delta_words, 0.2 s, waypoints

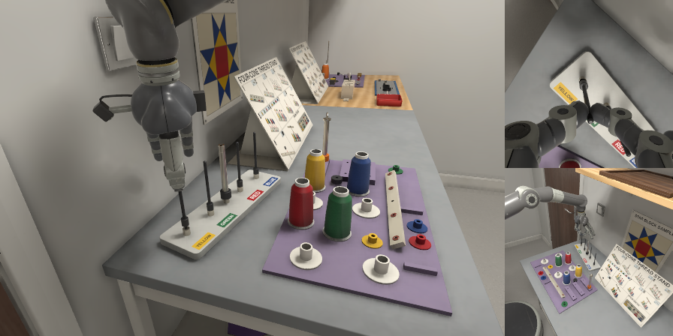R -148 253 496, -3 99 10, -26 -10 96, 0, tips 0 -12 175, 30 100 175, 0 11 178, -30 100 175. Base. Camera 404, -2 44 90, 100 4 0

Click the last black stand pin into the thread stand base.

R right 1 down 11 ccw 1 open 1t500516493i500500500m500475488r500500500 B500500500
